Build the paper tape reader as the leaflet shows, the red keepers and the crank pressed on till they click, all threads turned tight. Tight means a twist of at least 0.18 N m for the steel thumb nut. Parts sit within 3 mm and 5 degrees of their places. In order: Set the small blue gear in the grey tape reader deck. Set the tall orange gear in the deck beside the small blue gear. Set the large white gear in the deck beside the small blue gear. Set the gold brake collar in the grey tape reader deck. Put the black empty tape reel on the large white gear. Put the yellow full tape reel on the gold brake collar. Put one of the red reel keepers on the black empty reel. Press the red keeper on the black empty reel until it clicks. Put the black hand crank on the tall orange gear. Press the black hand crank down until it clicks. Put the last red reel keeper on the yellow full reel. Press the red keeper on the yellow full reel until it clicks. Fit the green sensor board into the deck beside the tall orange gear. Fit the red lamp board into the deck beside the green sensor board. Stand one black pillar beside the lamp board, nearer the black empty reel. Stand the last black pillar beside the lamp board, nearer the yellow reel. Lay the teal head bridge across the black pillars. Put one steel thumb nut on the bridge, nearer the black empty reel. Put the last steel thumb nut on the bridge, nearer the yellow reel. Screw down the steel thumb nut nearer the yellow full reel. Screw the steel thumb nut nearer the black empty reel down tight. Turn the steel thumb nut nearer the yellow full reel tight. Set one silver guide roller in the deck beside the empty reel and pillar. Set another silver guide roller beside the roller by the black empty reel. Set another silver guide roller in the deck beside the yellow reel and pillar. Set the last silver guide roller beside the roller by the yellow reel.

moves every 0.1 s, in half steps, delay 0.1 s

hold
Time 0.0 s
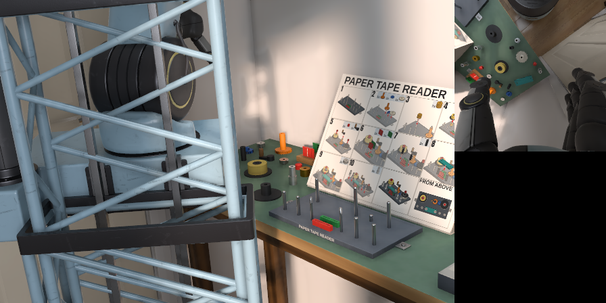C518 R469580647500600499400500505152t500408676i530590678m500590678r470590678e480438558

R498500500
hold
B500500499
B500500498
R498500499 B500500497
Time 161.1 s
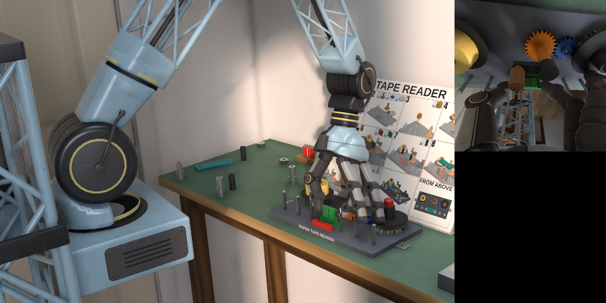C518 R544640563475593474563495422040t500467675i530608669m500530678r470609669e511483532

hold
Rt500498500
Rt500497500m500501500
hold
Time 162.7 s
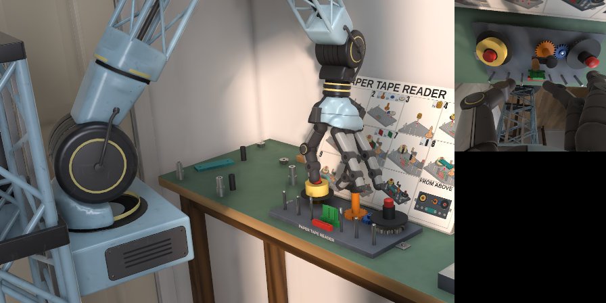C518 R545624574485598484562497422054t500459676i530615665m500536678r470614666e500475528

R466458601526502471500t500501500i500506494r500508494
R462470602528500470500r500505496
R459482607528500472500i500505496
R459490605528500472500i500503497r500501499
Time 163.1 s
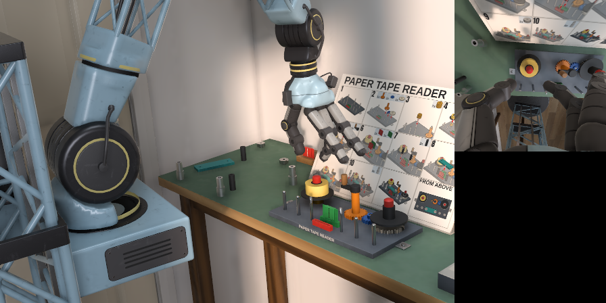C518 R538616595506600502561498421054t500460676i530619662m500537678r470624657e484466528

R467496589523500476500i500503497e462492522
R473500571518500481500i500505496e472496521
R478504559516500483500i500503497
R474506570515500486500
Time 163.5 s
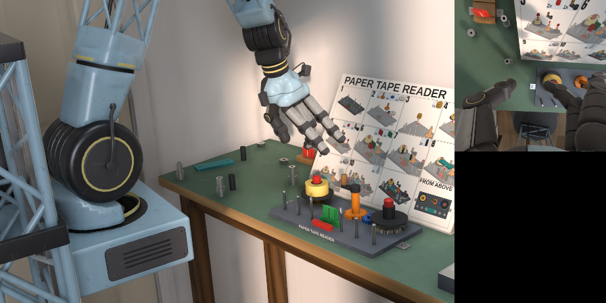C518 R532615612521596516561499421054t500460676i530620661m500537678r470625657e476464533

R469510590i500505496
R469516605503500497500i500503497
R470520611
R473522612i500505496e507536577
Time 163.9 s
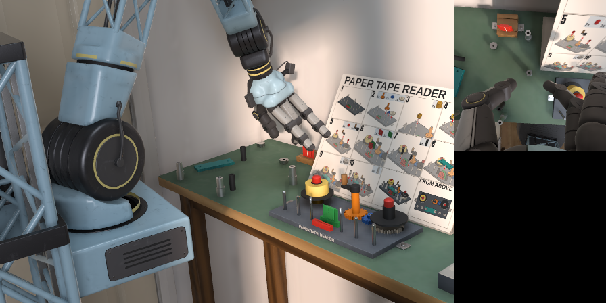C518 R527617631526594521561500421054t500460676i530620661m500537678r470625657e472467544

R478526611i500505496e511542578
R489532612e514548581
R497536610i500504496e516552580
R516538605i500502498e525558576
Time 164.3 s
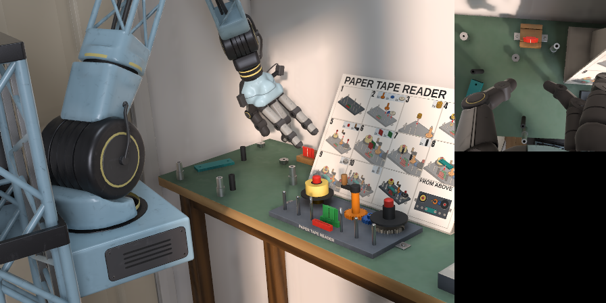C518 R523623654526594520561500420054t500460676i530623659m500537678r470625657e474475561

R542540593e539564566
R571538569e552562549
R595530534e561550522
R600522504e562536501
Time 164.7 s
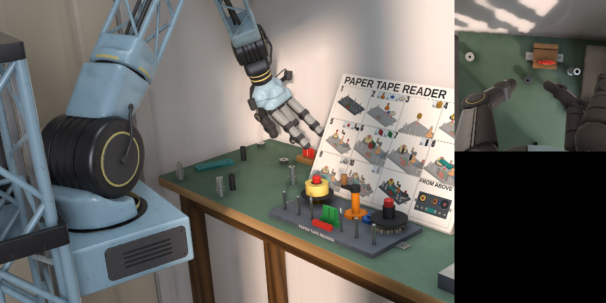C518 R532631672526594520561500420054t500460676i530624657m500537678r470625657e482488575

R586516489e551524491
R557512488e533514492
R527506491501498498500e513506495
hold
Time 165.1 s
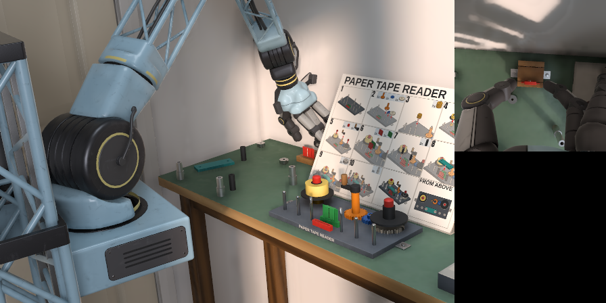C518 R547635670526594521561501421054t500460676i530624657m500537678r470625657e492495575

hold
hold
R498518499500502500500
R493532498500504500500
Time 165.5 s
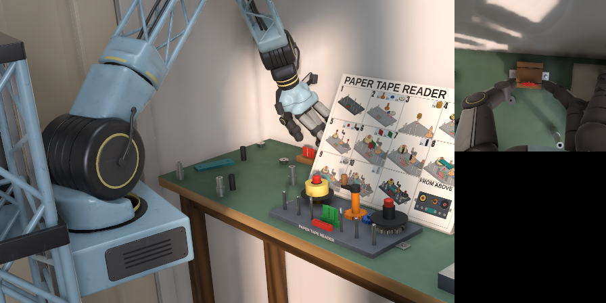C518 R548635670527594521561500421054t500460676i530624657m500537678r470625657e492495575

R494540500
R498530500
R501518498
hold
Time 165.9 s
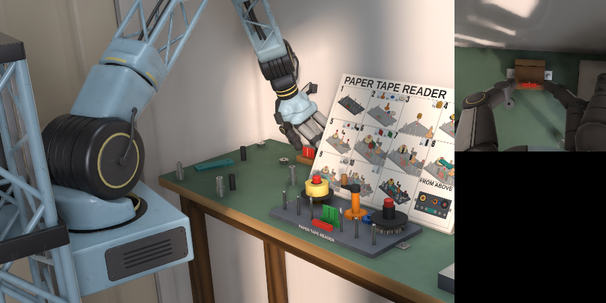C518 R547642670527594521560500420054t500460676i530624657m500537678r470625657e492498578

hold
Rt500501500m500498500
Rt500505500m500495500
hold
Rt500505500m500495500
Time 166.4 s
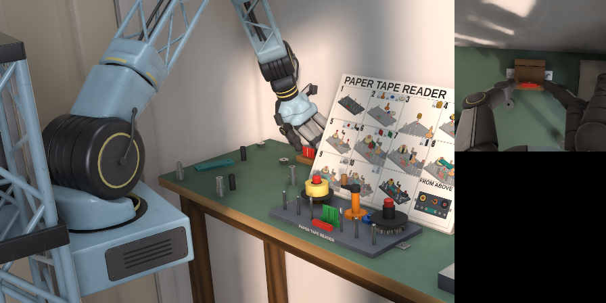C518 R547642670527594521560500420051t500461676i530624657m500536678r470625657e492498579

Rt500505500m500495500
Rt500505500
Rt500502500i500499501m500496499r500498501
Rt500502499i500494505m500495498r500493506
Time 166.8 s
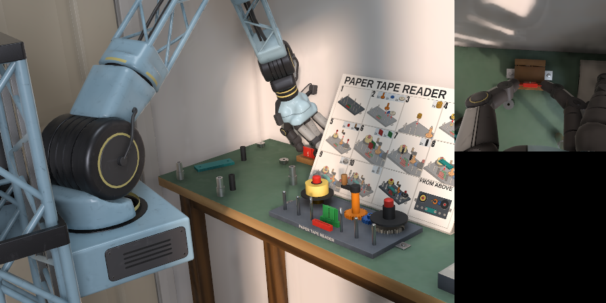C518 R547642670527594521560500420041t500467676i530624657m500531678r470625657e492498579

Rt500503499i500493506m500493498r500493506
Rt500504499i500492506m500494499r500494505
Ri500492506r500492506
Ri500493505r500492506
